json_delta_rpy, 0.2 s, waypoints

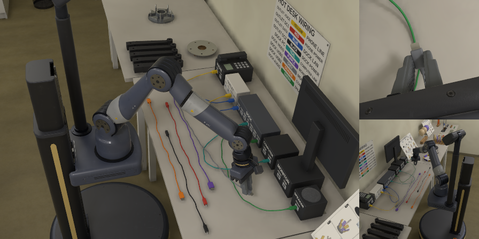R 493 -389 77, 15 -22 -96, -84 -55 0, 16. Base. Camera -38 -1305 1280, 21 73 -65, 96 -26 2

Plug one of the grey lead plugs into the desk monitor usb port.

{"arm": {"position": {"x": 34.8, "y": 4.9, "z": 0.3}, "rotation": {"roll": -0.6, "pitch": -0.2, "yaw": 15.0}, "grip": 0.00}, "base": {"forward": 0.1, "left": 0.0, "turn_left": 0.0}}
